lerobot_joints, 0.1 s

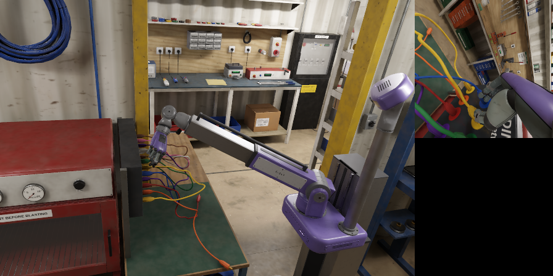R joints 23 111 302 42 -97 -112, 810 -181 419, 49 -6 -87, 1 100 -6, 25, tips 15 28 122, 24 68 123, 6 68 123, -8 31 78, -18 32 70. Torso joints 703. Base. Camera 946 1019 1157, -27 -85 -45, -96 27 8
{"j1.pos": 22.7, "j2.pos": 111.4, "j3.pos": 302.0, "j4.pos": 42.2, "j5.pos": -97.1, "j6.pos": -112.0, "grip.pos": 27, "thumb_x.pos": 15.4, "thumb_y.pos": 27.7, "thumb_z.pos": 122.1, "index_x.pos": 23.5, "index_y.pos": 67.6, "index_z.pos": 123.1, "middle_x.pos": 6.5, "middle_y.pos": 68.0, "middle_z.pos": 123.0, "ring_x.pos": -8.5, "ring_y.pos": 31.3, "ring_z.pos": 78.1, "little_x.pos": -17.9, "little_y.pos": 31.8, "little_z.pos": 70.1, "t1.pos": 703.0, "forward.pos": 0.0, "left.pos": 0.0, "turn_left.pos": 0.0}

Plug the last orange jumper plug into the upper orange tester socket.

{"j1.pos": 21.0, "j2.pos": 114.0, "j3.pos": 245.2, "j4.pos": 41.3, "j5.pos": -92.5, "j6.pos": -102.8, "grip.pos": 18, "thumb_x.pos": 15.4, "thumb_y.pos": 32.1, "thumb_z.pos": 122.1, "index_x.pos": 23.5, "index_y.pos": 62.1, "index_z.pos": 123.0, "middle_x.pos": 6.5, "middle_y.pos": 63.1, "middle_z.pos": 123.0, "ring_x.pos": -8.6, "ring_y.pos": 31.2, "ring_z.pos": 77.0, "little_x.pos": -17.6, "little_y.pos": 31.8, "little_z.pos": 70.1, "t1.pos": 703.0, "forward.pos": 0.0, "left.pos": 0.0, "turn_left.pos": 0.0}
